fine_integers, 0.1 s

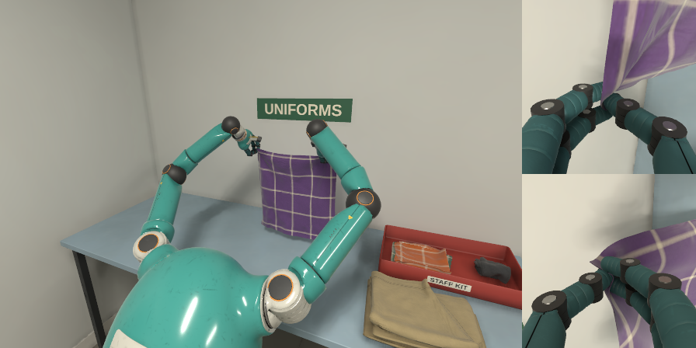R 681 -175 425, 80 0 -60, -60 0 -80, 0, tips 0 -3 146, 12 1 147, -12 6 147. L 677 167 424, 80 0 -60, -60 0 -80, 0, tips 0 4 146, 12 -5 147, -12 -2 147. Base. Camera -442 -457 735, 84 45 -32, 46 -89 -3
68131,-17460,42540,-16636,16679,-8252,0,0,-341,14589,1151,84,14656,-1152,552,14733,67725,16662,42436,-16656,16666,-8334,0,0,385,14578,1151,-522,14725,-1152,-235,14685,0,0,0

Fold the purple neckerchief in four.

71349,-17606,41767,-16391,16544,-8551,15,0,1366,13666,1152,-1196,13991,-1152,-856,14054,70999,16740,41663,-16471,16448,-8590,0,0,-1087,13882,1151,658,14191,-1152,836,14185,9,2,0
